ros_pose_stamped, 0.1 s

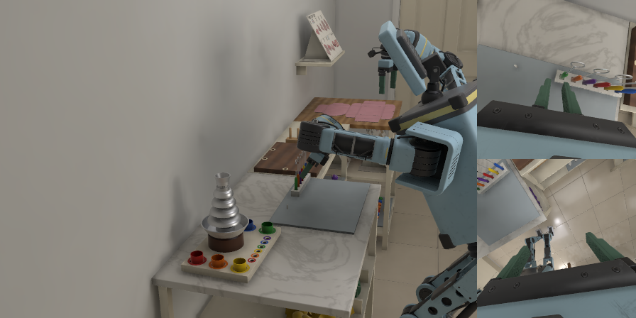R 387 -302 1196, 0 0 -100, 0 -100 0, 110. L 566 73 912, 50 17 -85, 31 -95 -1, 23. Base. Camera -383 1779 1676, 56 -76 -34, -81 -58 -4
right_pose: {position: {x: 0.3868, y: -0.3016, z: 1.1959}, orientation: {x: -1.000, y: 0.000, z: 0.001, w: 0.002}}
right_gripper: {position: 0.1100}
left_pose: {position: {x: 0.5659, y: 0.0726, z: 0.9118}, orientation: {x: -0.950, y: -0.147, z: -0.271, w: 0.050}}
left_gripper: {position: 0.0227}
base: {forward: 0.0000, left: 0.0000, turn_left: 0.000}

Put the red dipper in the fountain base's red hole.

right_pose: {position: {x: 0.3865, y: -0.3017, z: 1.1962}, orientation: {x: -1.000, y: 0.000, z: 0.001, w: 0.003}}
left_pose: {position: {x: 0.5644, y: 0.0222, z: 0.9165}, orientation: {x: -0.943, y: -0.143, z: -0.297, w: 0.049}}
